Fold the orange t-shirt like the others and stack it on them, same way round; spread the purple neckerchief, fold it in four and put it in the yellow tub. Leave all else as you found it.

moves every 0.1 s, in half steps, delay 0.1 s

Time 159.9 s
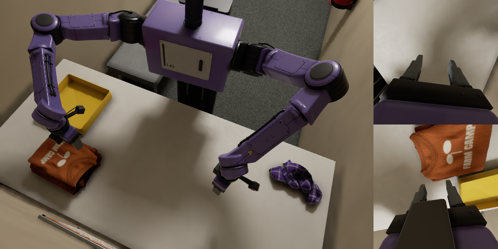C561 R397721352499600500414500551050e378655434 L535725314500600501433501426062e594629357

R600508499500512498500e513492464 L461502481498538500500
R600508499500512500500e517490458 L461500481500540502500
R602508499500512500500e521486453 L460500483500540502500
R604508497500512500500e526486449 L461502481500542502500
R606508497500512498500e532484443 L459502481498542500500
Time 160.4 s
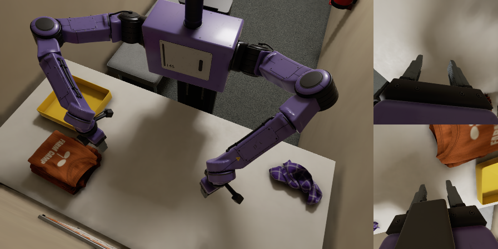C561 R423723352499600500420499560050e383652422 L525725309500600501411500454062e586633350

R606510499500512498500e536482443 L459504481500542500500
R606508499500512498500e540484441 L459502481500540500500
R604508499500512500500e544488439 L459502481500540502500
R604508499500512500500e550488439 L459502481498540502500
R604508499500512498500e554488442 L461502481498540502500
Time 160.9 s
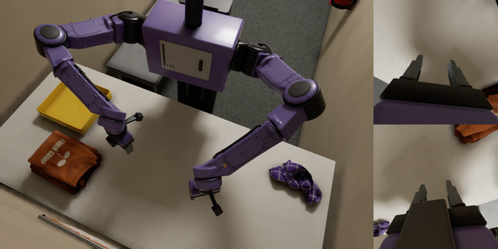C561 R448726351499600500426499568050e393648408 L515726305500600501401500486062e578638346

R602508499500512498500e558490444 L460502483498540500500
R598506497500512498500e560492446 L462500483500538500500
R594508499500510500500e562494450 L462502483500538500500
R590508499498510500500e561496454 L464502483500536500500
R588508499498510500500e563498458 L464502485500534502500
